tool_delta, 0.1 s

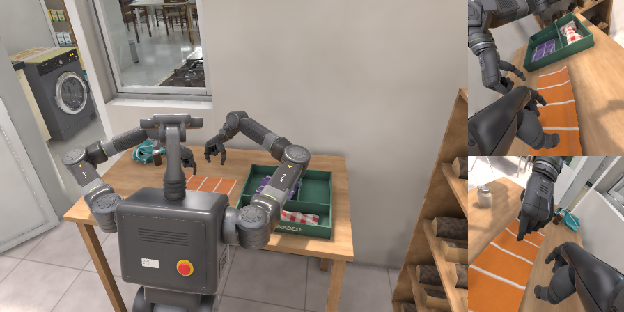R -128 760 1175, -3 99 -14, -90 4 43, 32, tips 15 15 124, 15 79 126, 7 44 74, -10 40 66, -21 39 59. L -256 768 1109, -5 99 -10, -99 -6 -9, 43, tips 15 -7 124, 15 -86 125, 7 -44 74, -10 -40 66, -21 -39 59. Base. Camera 1605, -3 53 85, 100 6 0

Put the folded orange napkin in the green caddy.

R503518498499498494501t500500500i500500500m500500500r500500499l500500499 L521490509502496516500t500499500i500500500r500500500l501499499 B500500500
